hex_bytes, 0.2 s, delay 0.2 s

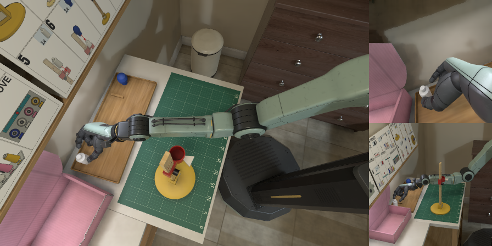R -376 735 168, -57 60 -55, -69 0 72, 31, tips 20 22 148, 20 90 150, 8 52 90, -14 48 80. Base. Camera 810, -1 94 35, 100 1 0

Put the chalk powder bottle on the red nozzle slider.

7E480B897800800800C8080082B8008017CD8008007FF7F18007FA7F3800800800
